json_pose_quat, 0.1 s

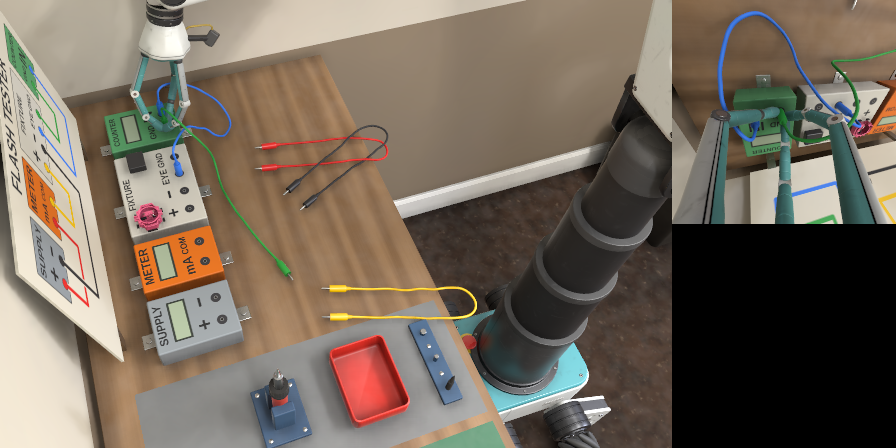R 623 -470 60, 21 25 -95, 43 85 31, 5, tips 0 -14 197, 3 5 197, -4 5 198. Base. Camera 617 388 981, -21 -51 -84, -95 31 5
{"arm": {"position": [0.623, -0.470, 0.060], "rotation": [0.072, 0.235, 0.958, 0.146], "gripper": 0.005, "thumb": [0.000, -0.014, 0.197], "index": [0.003, 0.005, 0.197], "middle": [-0.004, 0.005, 0.198]}, "base": [0.000, 0.000, 0.000]}

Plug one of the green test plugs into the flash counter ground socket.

{"arm": {"position": [0.623, -0.471, 0.059], "rotation": [0.068, 0.235, 0.958, 0.148], "gripper": 0.000, "thumb": [0.000, -0.008, 0.196], "index": [0.001, 0.000, 0.195], "middle": [0.000, 0.000, 0.195]}}
